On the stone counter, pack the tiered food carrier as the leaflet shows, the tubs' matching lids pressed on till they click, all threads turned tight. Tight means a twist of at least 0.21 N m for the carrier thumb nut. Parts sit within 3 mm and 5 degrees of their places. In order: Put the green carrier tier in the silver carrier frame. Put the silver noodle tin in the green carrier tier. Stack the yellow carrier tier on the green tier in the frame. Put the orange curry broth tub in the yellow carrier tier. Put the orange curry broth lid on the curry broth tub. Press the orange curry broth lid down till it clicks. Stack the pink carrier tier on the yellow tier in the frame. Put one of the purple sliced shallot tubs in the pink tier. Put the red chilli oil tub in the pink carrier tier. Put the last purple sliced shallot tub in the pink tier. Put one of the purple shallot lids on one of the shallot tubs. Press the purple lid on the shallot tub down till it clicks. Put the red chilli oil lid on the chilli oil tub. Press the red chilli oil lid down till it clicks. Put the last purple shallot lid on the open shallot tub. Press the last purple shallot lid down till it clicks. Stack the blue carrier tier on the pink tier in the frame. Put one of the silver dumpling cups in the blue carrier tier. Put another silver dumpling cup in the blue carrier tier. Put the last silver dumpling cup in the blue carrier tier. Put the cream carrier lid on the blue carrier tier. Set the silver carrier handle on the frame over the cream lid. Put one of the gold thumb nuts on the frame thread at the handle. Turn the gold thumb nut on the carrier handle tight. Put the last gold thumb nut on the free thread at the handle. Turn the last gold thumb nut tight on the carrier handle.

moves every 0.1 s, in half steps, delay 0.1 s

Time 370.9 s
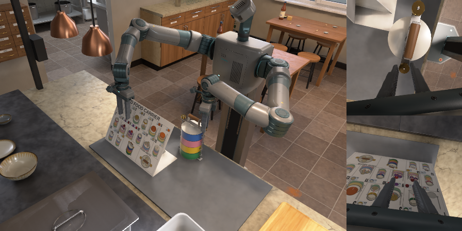C536 R445718538500600500428500569049e460627620 L550719517501600500529500596033e614662462

L502500502500354500500
L502500502498354500500
L502498502498354500500e498496500
L502498502498354500500
L502498502498360500500
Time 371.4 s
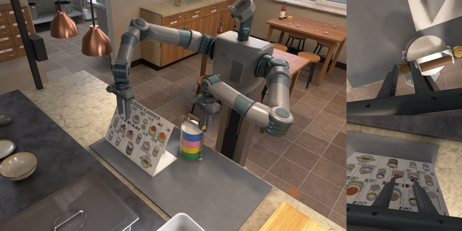C536 R445718538500600500428500569049e460627620 L550719517501600500432500574033e614662462

L502498500500386500500
L502498500500420502500
L504498501500456502500
L504498501500480500500
hold
